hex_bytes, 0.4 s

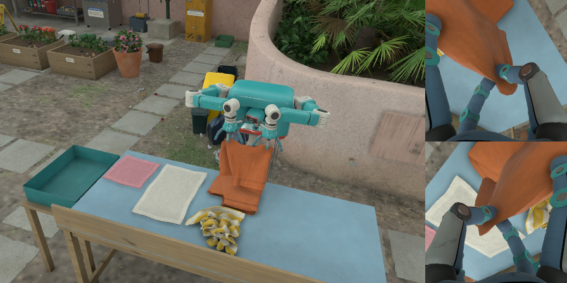R 141 974 1528, 2 100 -1, -25 0 -97, 2, tips 0 -8 120, 76 0 122, 0 8 119, -75 0 122. L 348 970 1470, 1 100 0, 25 0 97, 2, tips 0 7 122, 76 0 121, 0 -8 120, -75 0 122. Base. Camera 2095, 3 54 84, 100 -5 0

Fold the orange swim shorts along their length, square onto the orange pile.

800807803800800800FFF800800800800800800800800800800800800805800801800800800FFE8008008008008008008008008008008008007FC800800
